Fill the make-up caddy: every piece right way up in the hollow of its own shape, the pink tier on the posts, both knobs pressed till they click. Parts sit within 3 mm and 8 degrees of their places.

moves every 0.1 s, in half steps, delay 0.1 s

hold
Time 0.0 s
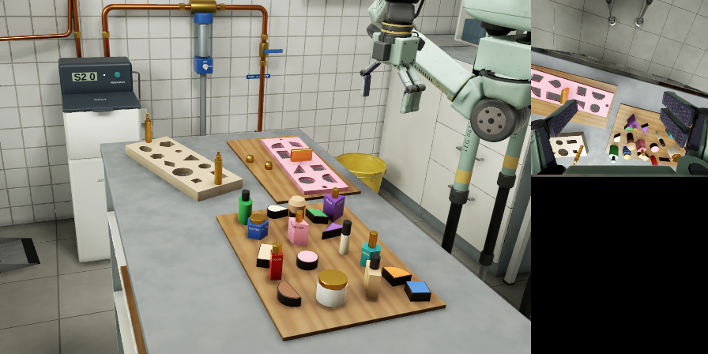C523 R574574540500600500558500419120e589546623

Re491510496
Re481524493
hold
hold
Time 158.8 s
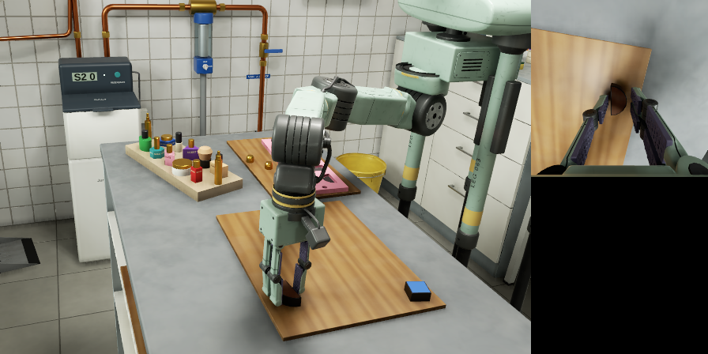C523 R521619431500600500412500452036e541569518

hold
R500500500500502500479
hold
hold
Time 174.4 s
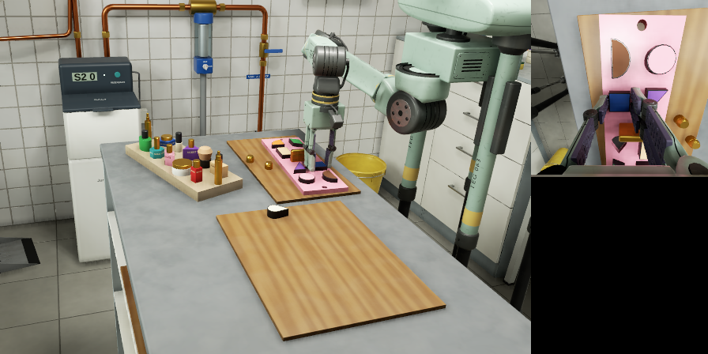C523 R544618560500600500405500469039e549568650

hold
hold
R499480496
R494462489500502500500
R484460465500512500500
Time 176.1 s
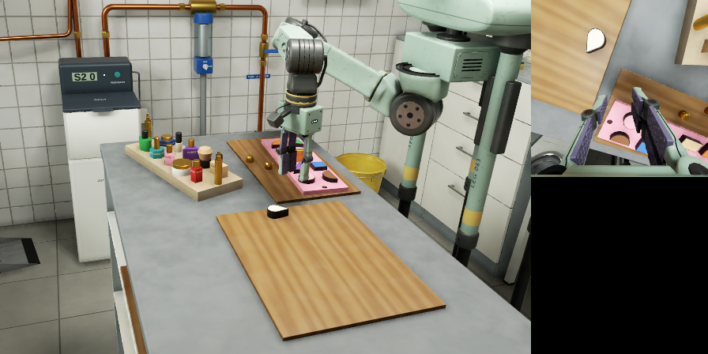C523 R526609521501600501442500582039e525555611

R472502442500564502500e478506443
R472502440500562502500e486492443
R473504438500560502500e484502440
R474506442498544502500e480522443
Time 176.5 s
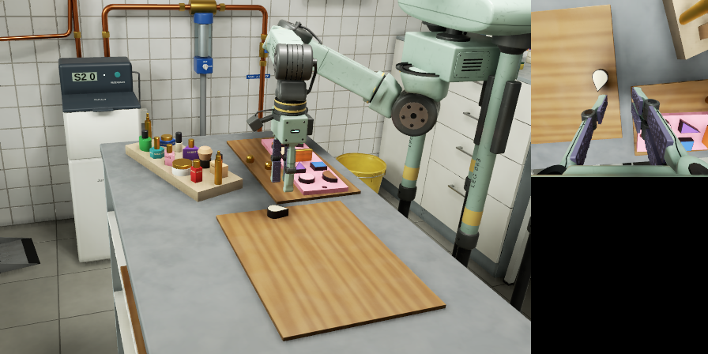C523 R520609508500600501484499599039e521556598

R477512449498524500500e484522452
R484516465500510500500e490514468
R493516482500502502500
R497510495
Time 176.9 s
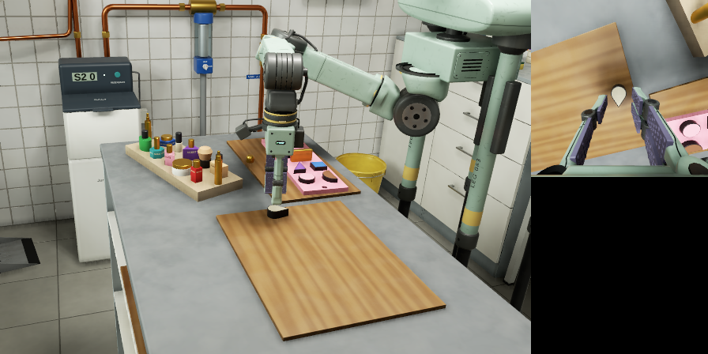C523 R516612501500600501495499600039e518559590

hold
hold
hold
R502516500
R502530502500502500500
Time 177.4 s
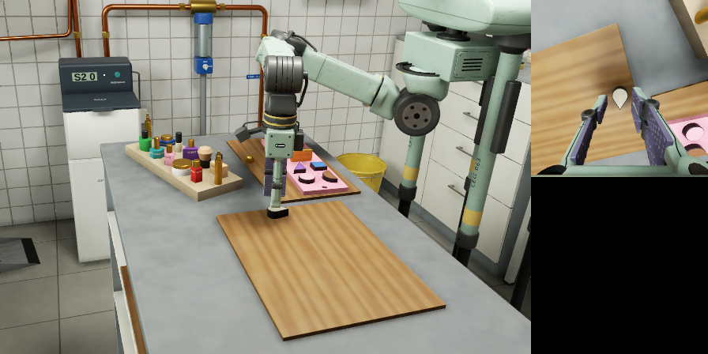C523 R516613501500600500495500600039e518560591

R500532502
R500524500
R500514500
hold
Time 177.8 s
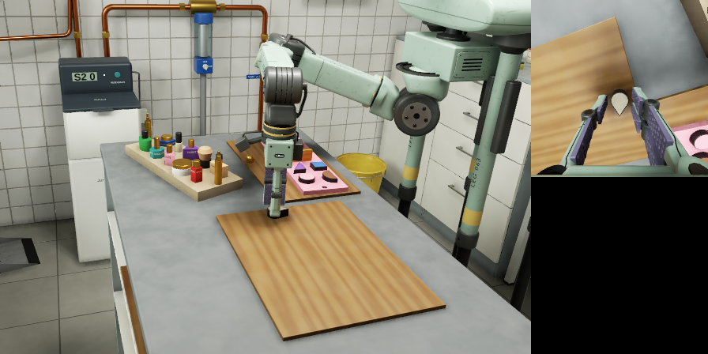C523 R516619501500600500496500600039e518562591

hold
R500500500500500500480
hold
hold
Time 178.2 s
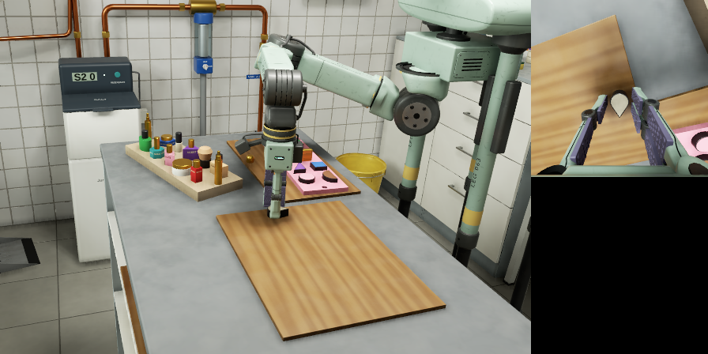C523 R516619501500600500496500600034e518562591

hold
hold
hold
hold
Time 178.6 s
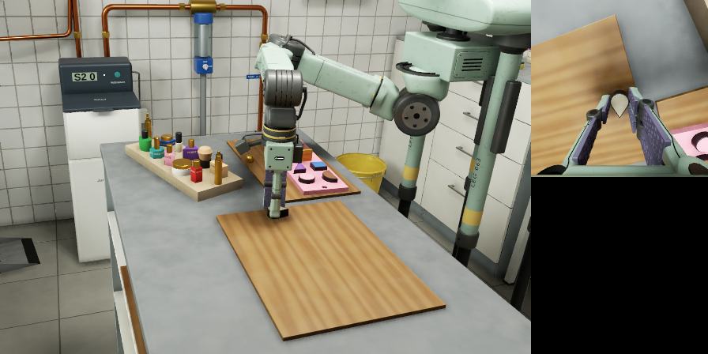C523 R516619501500600500496500600028e518562591

hold
hold
hold
R500480502
R502460509500498500500
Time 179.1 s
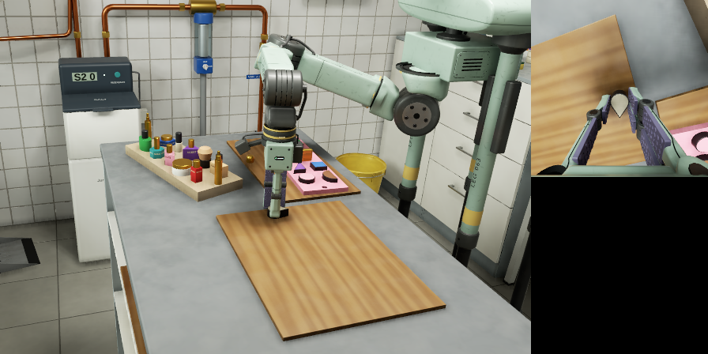C523 R516618501500600500496500600028e518562591

R508446532500494500500
R514448557500484500500
R519460577500464500500
R521472585500446498500
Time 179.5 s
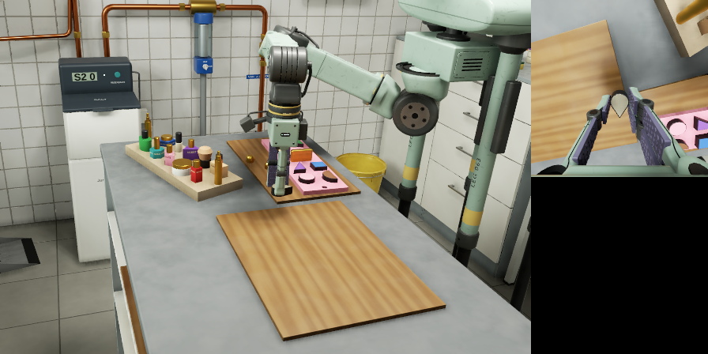C523 R519607511499600499483500599028e521558601

R522484589502436498500
R520490589502432498500
R520494589502432498500e532512583
R520496589502432498500e539508584
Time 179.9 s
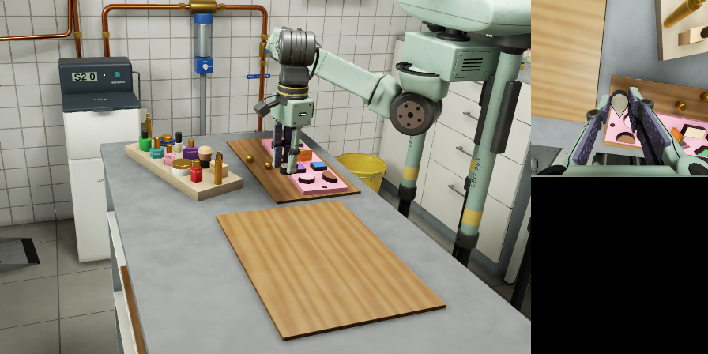C523 R523605530499600500440500580028e526562619

R521498585502434500500e548500584
R523500587500432498500e550510582
R523500587500432498500e558506582
R521502587502432498500e566502581
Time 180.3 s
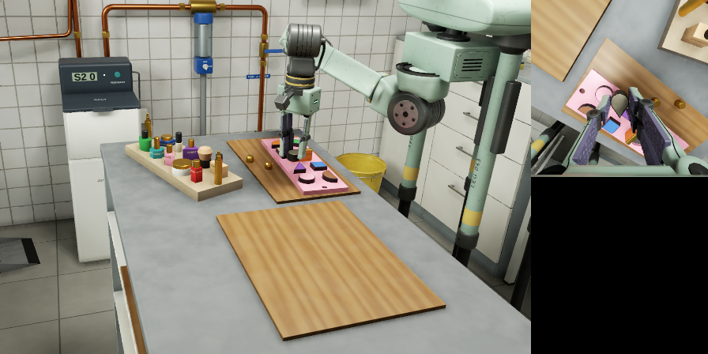C523 R528604548499600499409500543028e537563636

R521502587502434498500e573502576
R523500587502434498500e582500574
R522500589500432500500e599492573
R521502587500436500500e604490566
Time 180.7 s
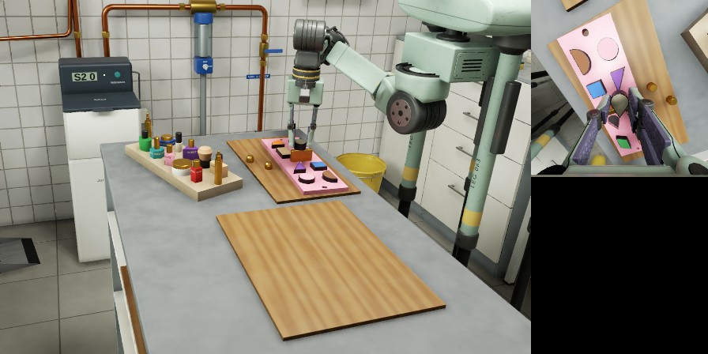C523 R532605567499600499400499495028e554563652

R521510587502452498500e607496560
R520520579502470498500e595508548
R513534551502484498500e561518533
R505540519
